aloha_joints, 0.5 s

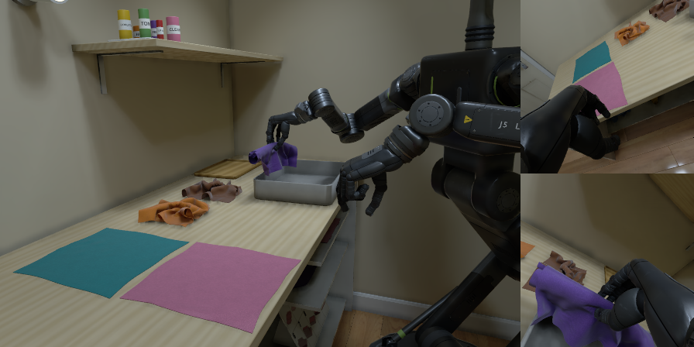R joints 34 52 -31 127 6 -102 74, 478 -356 978, 33 -19 -92, 69 -62 37, 11, tips 15 24 125, 23 50 125, 3 50 127, -13 56 121, -28 49 109. L joints 45 72 -46 124 67 -55 26, 425 241 943, 3 -13 -99, -90 42 -9, 19, tips 15 -23 124, 16 -70 125, 6 -43 74, -10 -40 66, -21 -39 59. Torso joints 295. Base. Camera 728 916 1191, -16 -96 -24, -99 17 -2
[0.781, 1.256, -0.801, 2.172, 1.162, -0.959, 0.458, 0.20, 0.015, -0.023, 0.124, 0.016, -0.070, 0.125, 0.006, -0.043, 0.074, -0.010, -0.040, 0.066, -0.021, -0.039, 0.059, 0.592, 0.903, -0.538, 2.210, 0.097, -1.783, 1.296, 0.11, 0.015, 0.024, 0.125, 0.023, 0.050, 0.125, 0.003, 0.050, 0.127, -0.013, 0.056, 0.121, -0.028, 0.049, 0.109, 0.295, 0.000, 0.000, 0.000]

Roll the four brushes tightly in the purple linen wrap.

[0.780, 1.256, -0.801, 2.172, 1.162, -0.959, 0.458, 0.20, 0.015, -0.023, 0.124, 0.016, -0.071, 0.125, 0.006, -0.044, 0.074, -0.010, -0.041, 0.066, -0.021, -0.039, 0.059, 0.593, 0.903, -0.538, 2.210, 0.098, -1.784, 1.295, 0.00, 0.016, 0.041, 0.121, 0.021, 0.042, 0.122, 0.004, 0.044, 0.124, -0.012, 0.055, 0.122, -0.028, 0.049, 0.109, 0.295, -0.002, -0.007, 0.018]
